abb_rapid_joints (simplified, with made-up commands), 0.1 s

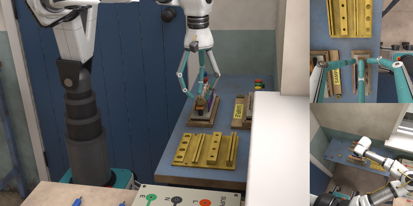R joints 122 52 -117 129 99 -76 -78, 492 -196 97, 0 0 -100, -87 50 0, 29, tips 0 -23 200, 20 12 199, 14 -8 181. Torso joints 280. Base. Camera 668 -1287 569, -25 88 -41, 97 25 -7
MoveAbsJ [122.1,52.5,-117.0,129.0,98.8,-76.1,-78.5], v10, fine, tool0;
g_MoveTo 28.8;
Set_thumb [0.0,-23.3,199.5];
Set_index [20.3,11.5,199.4];
Set_middle [13.5,-8.2,181.0];
Set_torso [280.3];
Set_base [0.0,0.0,0.0];

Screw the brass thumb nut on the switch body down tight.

g_MoveTo 21.1;
Set_thumb [0.0,-19.7,199.6];
Set_index [16.8,9.8,199.4];
Set_middle [8.7,-5.2,183.9];
Set_base [0.1,0.0,0.0];
